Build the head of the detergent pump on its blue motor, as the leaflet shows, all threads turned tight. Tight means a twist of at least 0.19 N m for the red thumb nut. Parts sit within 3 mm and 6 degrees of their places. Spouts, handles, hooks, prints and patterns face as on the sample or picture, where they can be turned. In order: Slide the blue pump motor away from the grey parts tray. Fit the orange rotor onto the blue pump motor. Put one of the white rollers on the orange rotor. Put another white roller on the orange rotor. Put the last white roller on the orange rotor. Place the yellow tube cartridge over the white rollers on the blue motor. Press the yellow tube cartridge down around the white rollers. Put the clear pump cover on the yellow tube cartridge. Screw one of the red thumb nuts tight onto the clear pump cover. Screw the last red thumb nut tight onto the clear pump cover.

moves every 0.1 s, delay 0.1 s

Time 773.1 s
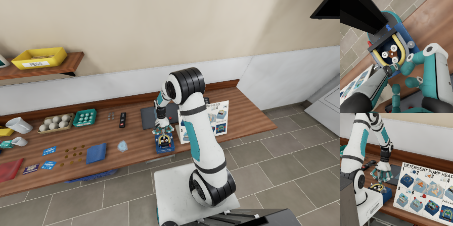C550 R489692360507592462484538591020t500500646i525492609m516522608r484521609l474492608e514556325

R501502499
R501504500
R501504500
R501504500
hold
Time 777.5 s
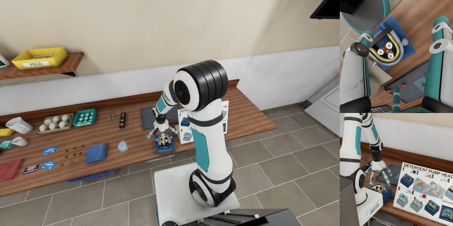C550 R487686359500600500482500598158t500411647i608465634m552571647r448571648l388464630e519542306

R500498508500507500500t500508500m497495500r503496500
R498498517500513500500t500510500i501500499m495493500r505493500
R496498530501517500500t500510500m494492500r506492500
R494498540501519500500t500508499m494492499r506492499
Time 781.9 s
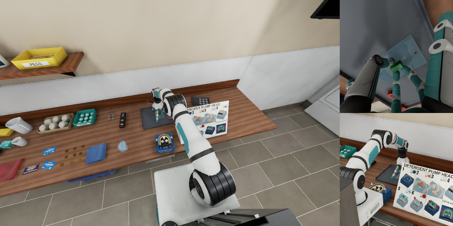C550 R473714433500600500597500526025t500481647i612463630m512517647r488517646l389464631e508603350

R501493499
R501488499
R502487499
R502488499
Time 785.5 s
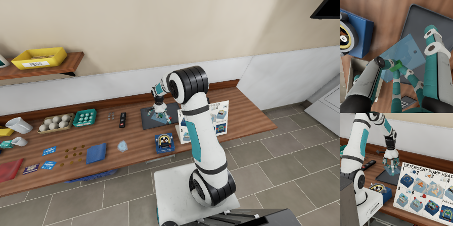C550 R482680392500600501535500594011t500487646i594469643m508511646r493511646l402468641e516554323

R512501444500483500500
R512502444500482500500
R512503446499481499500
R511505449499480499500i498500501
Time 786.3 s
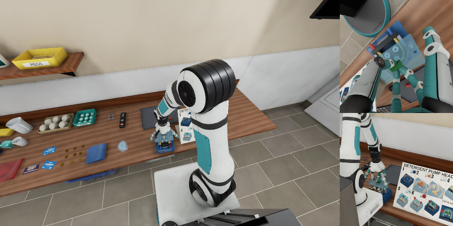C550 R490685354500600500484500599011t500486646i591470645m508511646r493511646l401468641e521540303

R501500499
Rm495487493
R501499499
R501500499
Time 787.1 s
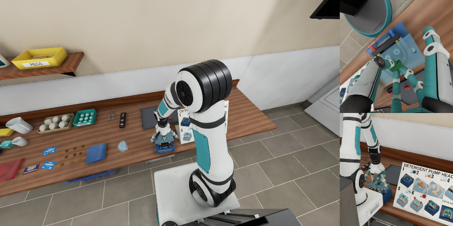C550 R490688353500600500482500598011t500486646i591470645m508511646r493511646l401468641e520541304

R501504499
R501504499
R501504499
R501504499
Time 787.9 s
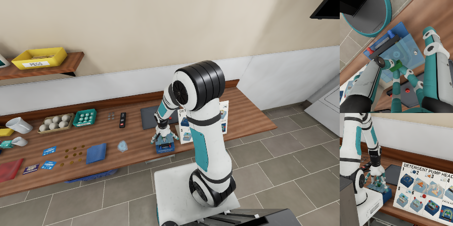C550 R490692353500600500482500598011t500486646i591470645m508511646r492511646l401468641e518543307

Rm495487492r504488493
hold
Rt500511494m497491495r503491496
Rt500503498m499497499r501498499l499500500
Rt500499500m500501500r500501500
Rm501501500
Rr499501500
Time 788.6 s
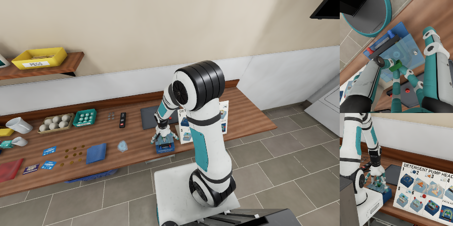C550 R490692353500600500482500598014t500484647i591470645m508512647r492512646l401468641e518543307

Rt500500499m501501500l501500501
Rt500497500m502502500r498502500l500500501
Rt500497500m503502500
Rt500498500m502501500
Ri511497494m501501500l494498495
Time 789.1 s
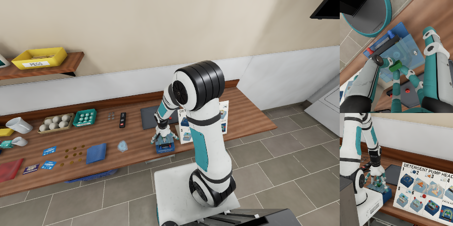C550 R490692353500600500482500598019t500482646i591470645m510514646r490514646l402468641e518543307

R501498500i513496492m501501500r499501500l491497493
R501492500i511497492l493498495
R502486499i511497491l489496491
R502485499i512496490l492497493
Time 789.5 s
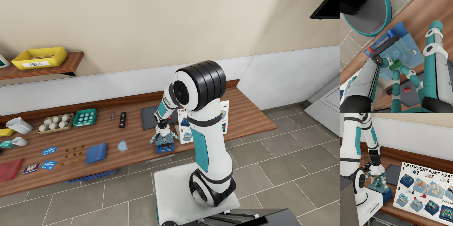C550 R490690353500600500482500598021t500482646i601467639m511515646r489515646l396466637e519542306

R501487499l493498494
R501492500l496499496
hold
hold
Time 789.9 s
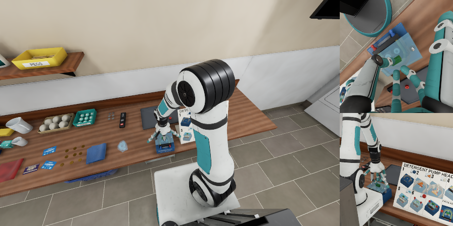C550 R490685353500600500482500598022t500482646i612463630m511515646r489515646l389464631e521540303

hold
Rt500499500m500501500r499501500
Rt500487505i496502504m507510504r493510504l501500501
Rt500465507i487504510m521529507r479529507l510503507
Rt500447504i478507515m534546503r466546503l519506512
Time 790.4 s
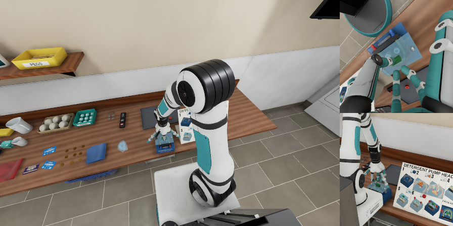C550 R490686353500600500482500598028t500478648i612464630m513518647r487518647l391465633e521540303

R501499499t500445496i478507513m534546496r466546496l520507511
Rt500463493i485505508m523531493r477531493l514505507
Rl507502503
hold
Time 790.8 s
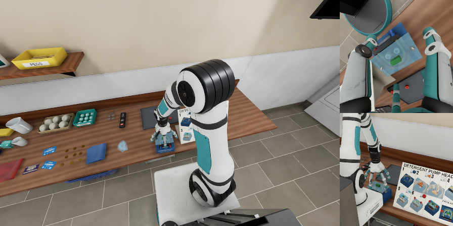C550 R490685353500600500482500598151t500416649i589471645m549567649r451567649l412472645e521540303

Rt500498499
hold
R499498504501498501500t500508500i496501500m498498500r502498500l504501501
R494496513501494501500t500512500i493502500m496495500r504495500l507502500
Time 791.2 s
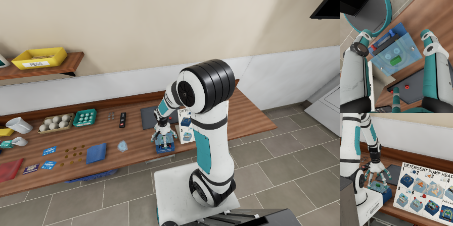C550 R490685353500600500482500598158t500410646i586472647m553572647r447572647l414472646e521540303

R490496523501492501500t500512500i491503500m494493500r506493500l510503500
R486497531503492502500t500508500i491503500m494492500r506492500l510503500
R484498536507493503500t500506500i490503500m494492500r506492500l510503500
R483498537509493504500t500504500i490503500m494492500r506491500l510503500
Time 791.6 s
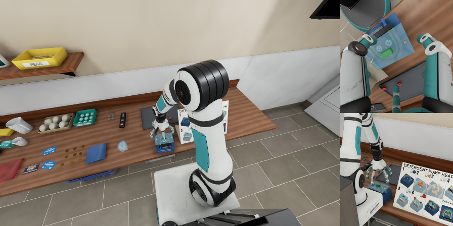C550 R485684362498600502472498596141t500424647i576475647m546564647r454564647l425475647e519542307

R482498537511494505500t500504500i490503500m494492500r506491500l510504500
R482499538513494506500t500505500i490503500m494492500r506491500l510504500
R482499539514494507500t500506500i490503500m494492500r506492500l510504500
R483499539515493507500t500507500i490504500m494492500r506491500l511503500
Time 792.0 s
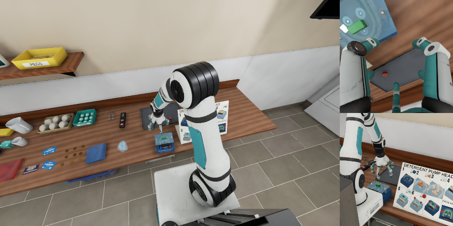C550 R477684379491598517464481591120t500430647i563479647m539554647r461554647l437480647e517545311

R484499539515492505500t500508500i490504500m494491500r506491500l511503500
R485499539515491503500t500508500i489504500m494491500r507491500l511503500
R488499539513489501500t500508500i489503500m494491500r507491500l511504500
R493499539510487498500t500508500i489503500m493491500r507491500l511504500
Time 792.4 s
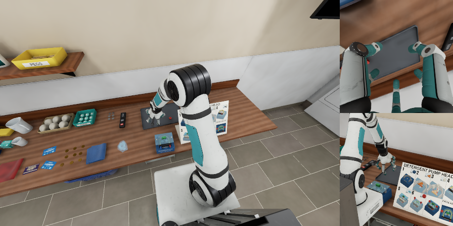C550 R469684397481592535456460580097t500439647i551484647m532544647r468543647l450483647e514550317

R501499538509486495500t500509499i489503499m493491499r507491499l511504499
R510499537509484492500t500510499i489504499m493490499r507490499l511504499
R521498530506483490500t500510500i489504500m493490500r507490500l511504500
R531498520501483487500t500511500i489504500m493490500r507490500l511503500
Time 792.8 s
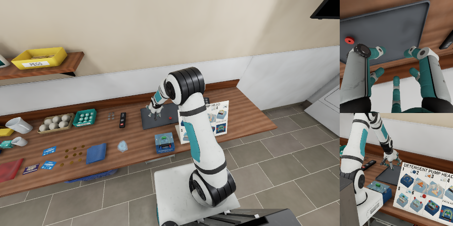C550 R468684414479588543437454562071t500451646i538487647m524533647r477532647l463488646e514555324

R538499510495485486500t500511500i489503500m493490500r506491500l510503500
R541501503490487487500t500511500i495502500m497495500r503496500l505501500
R541505499487488488500t500511500i496501500m497496500r502497500l503501500
R539512498486487489500i499500500m499499500r501499500l501500500
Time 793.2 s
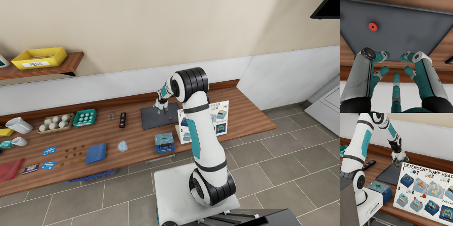C550 R483684420487593534417471547045t500465646i526491647m517523647r484522647l474492647e519557328

R535520497486488490500t500503499i492503497m495493497r505493497l508503497
R529527497486489492500t500501500i499500500m499499500r501499500l501500500
R521532497487491494500t500503500
R514535497489493496500t500505499i495502498m497495498r503496498l505502498
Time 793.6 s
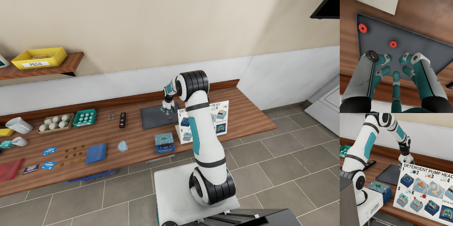C550 R498693419497599512406493535033t500471646i522493646m513518646r487518646l479493645e522565336

R508533497493494498500t500500501i501500500m501501500r499501500l498500500
R505527498t500499500i501500500m500501500r500501500l499500500
R502517498500499500500t500500501i504499501m502504501r498503501l496499501
R501507499l498499501
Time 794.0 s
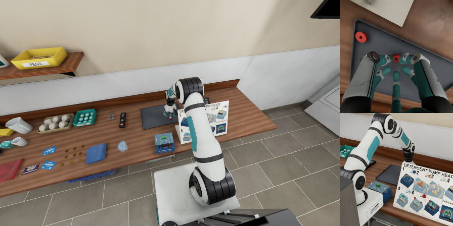C550 R502707417500600500404500527033t500473646i522493646m514519646r487519646l478493645e522576344

hold
hold
R501508499
R501516499t500502499i499500500m500499500r500499500l501500500
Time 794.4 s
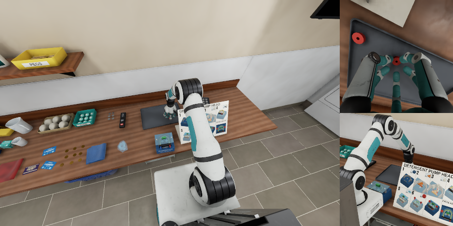C550 R502709417500600500404500527035t500474647i524492646m515521646r486520646l476492646e521577345

R501515499t500506499i496501500m497496500r502497500l504502500
R501509500t500505500i493502500m495493500r504494500l508503500
R501504500t500504500i496501500m497496500r502497500l504502500
Rt500504500i496501500m497496500r503496500l505501500
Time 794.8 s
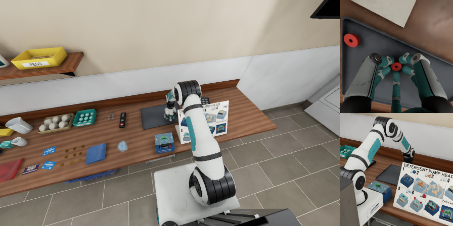C550 R502715417500600500404500527027t500479646i521493646m513518647r487518646l479493647e521581346

Rt500504500i496502500m498497500r503496500l504501500
Rt500500499i499500500m499499500r501500500l501500500
Rt500503498i495502497m496495497r503496497l506502497
Rt500506496i490503494m494491494r506492494l510503494
R501498499t500508496i488504493m493489493r507490493l512504493
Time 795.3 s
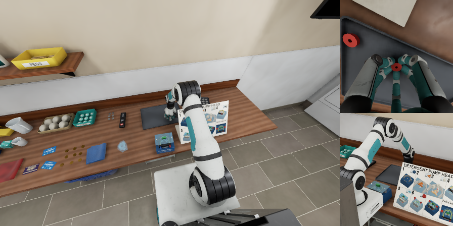C550 R502716418500600500404500527022t500481646i519494647m511515647r489515647l482494647e521581347

R501489499m493490493r507491494
R500477499500499500500
R499463499500497500500m493491494r506492495l511503494
R498453497500493500500
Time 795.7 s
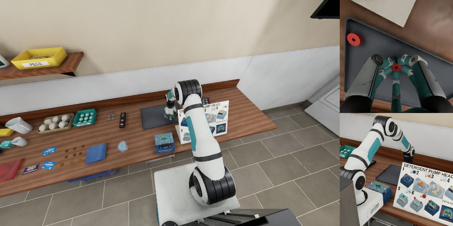C550 R502711417500600500404500526020t500482646i518494646m510514646r489514646l483495646e521578345

R495447496500489500500
R491445494499486500500
R483448490499481500500
R475454486500476500500
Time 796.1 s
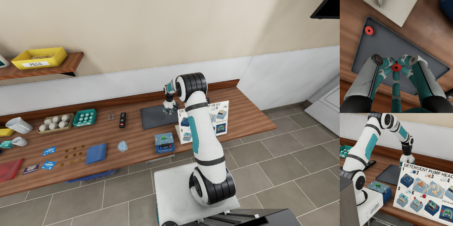C550 R499690416500600500401500512020t500482646i518494646m510514646r489514646l483495646e522566337

R465466481500471500500
R458477477500468500500
R457489472499466500500
R462496465499466500500
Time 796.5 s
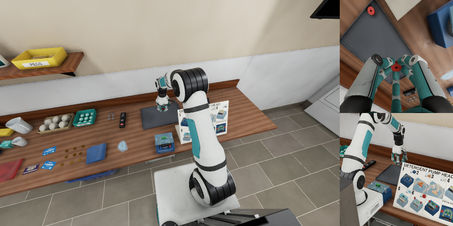C550 R485675409500600501405500470020t500482646i518494646m510514646r489514646l483495646e517557328

R478499458500465500500
R496498452500465500500
R515498450500468500500r507493495
R527499452500473500500
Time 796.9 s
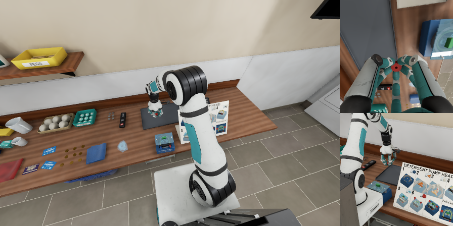C550 R475674391501600500432501426020t500482646i518494646m510514646r489514646l483495646e515551318

R535500456499478500500
R539501459499481500500
R540504460499483500500l512502493
R539509460499483500500
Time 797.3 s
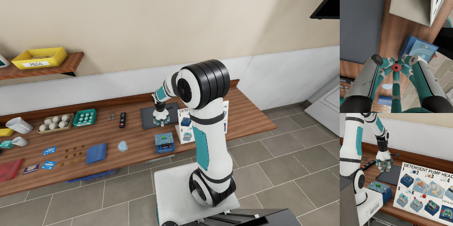C550 R488674372500600501462501407020t500482646i518494646m510514646r489514646l483495646e522541306

R534517465500482500500
R528524471500483500500
R518524482499488500500
R509519492499494500500
